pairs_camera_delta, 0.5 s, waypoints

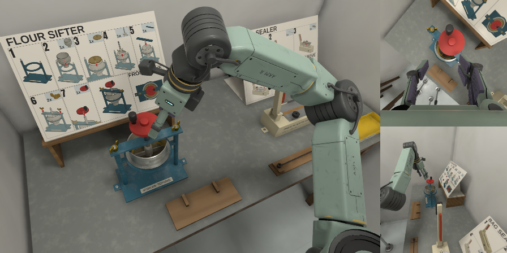R -65 -14 578, -36 49 80, 37 -71 60, 68. Base. Camera 756, 4 -65 -76

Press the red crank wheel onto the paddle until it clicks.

position x=+79 y=+56 z=-45 rotation rx=+8.4 ry=-18.2 rz=+15.5 grip=+35 | base forward=+0 left=+0 turn_left=+0.0
